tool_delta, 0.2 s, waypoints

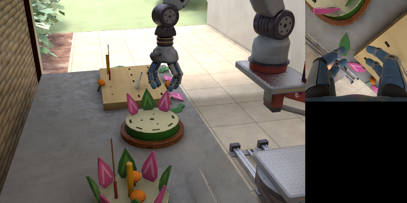R 36 470 1138, -1 100 -9, -86 4 50, 49, tips 18 -33 147, 18 33 147, -18 33 146, -18 -33 147. Base. Camera 1379, -1 43 90, 100 2 0

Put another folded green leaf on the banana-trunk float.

R499491498516513493501i500500500m500500500r500499501 B500500500
